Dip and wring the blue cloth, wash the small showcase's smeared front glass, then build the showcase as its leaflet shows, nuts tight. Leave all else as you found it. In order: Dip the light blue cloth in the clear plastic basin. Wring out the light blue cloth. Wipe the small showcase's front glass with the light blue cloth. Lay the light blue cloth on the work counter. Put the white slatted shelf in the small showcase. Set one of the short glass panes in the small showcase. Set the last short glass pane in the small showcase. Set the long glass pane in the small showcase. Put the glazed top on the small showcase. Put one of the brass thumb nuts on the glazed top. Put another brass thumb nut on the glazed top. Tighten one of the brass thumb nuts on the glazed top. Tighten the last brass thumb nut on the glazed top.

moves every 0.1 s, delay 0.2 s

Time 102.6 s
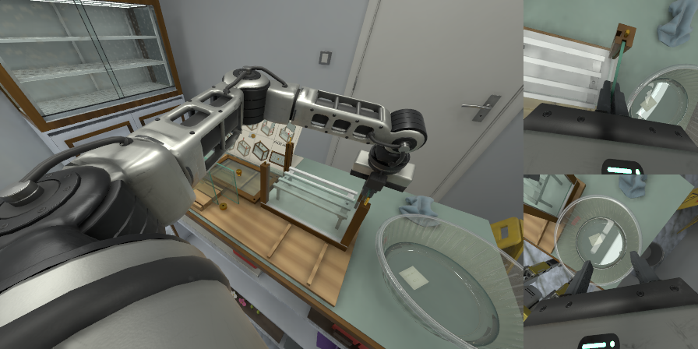C538 R619565290494595530598500520067e612527204 L571589340518595525582499443004e491526342 E547539

L500501500500500500520
hold
hold
hold
hold
hold
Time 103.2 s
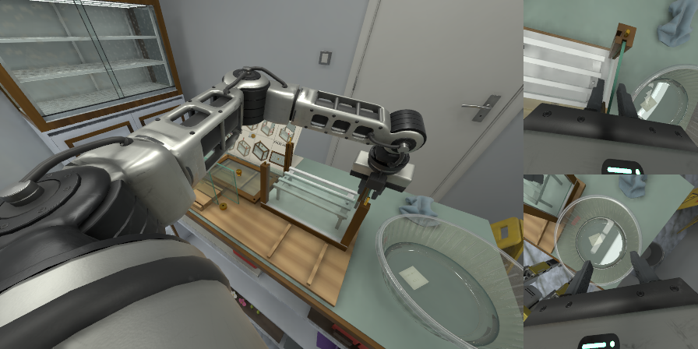C538 R619565290494595530598500520067e612527204 L571589340518595525582499443024e491526342 E547539

L500489500e500491499
L500469500
L496458501500499500500
L489461502500497500500
L478473505500493501500
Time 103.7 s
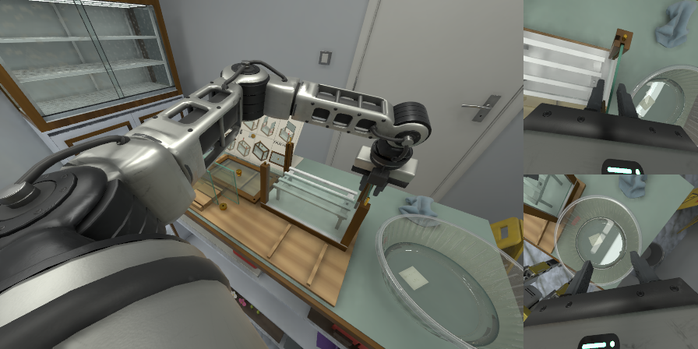C538 R619565290494595530598500520067e612527204 L571583340518595525582499443024e491523341 E547539

L463487509500488501500
L452496512500485500500
L447500513500484500500
L447501512500483500500
L447502512500483501500e457501503
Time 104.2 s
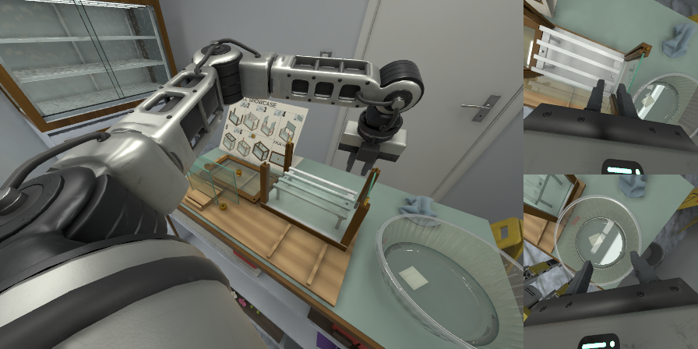C538 R619565290494595530598500520067e612527204 L556571343514595528590500457024e478517344 E547539

L447502512500483501500e457501500
L447501512500483501500
L447501512500483500500
L447501512499483500500
L447501512499483501500
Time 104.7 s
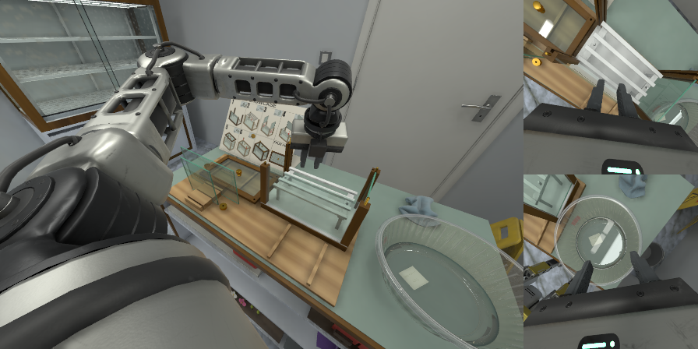C538 R619565290494595530598500520067e612527204 L528571350504595531599500487024e454519345 E547539

L447501512500483501500
L447501512500483501500
L447501511500483501500
L447501511500483500500
L448501511500484500500
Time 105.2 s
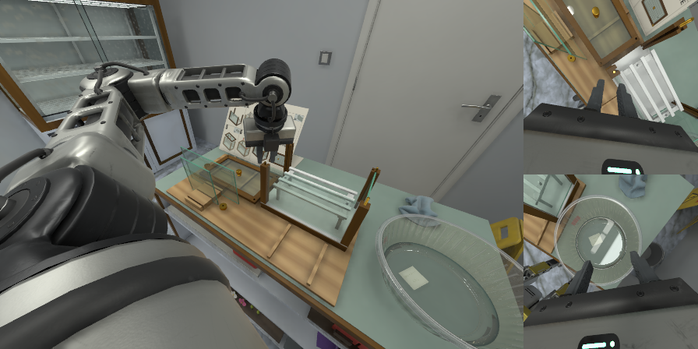C538 R619565290494595530598500520067e612527204 L499572356495595530598500518024e430527339 E547539

L450502512500484501500
L452503513500483501500
L454505513500482501500
L457506514500482501500e484513482
L460507515500482501500e487513485
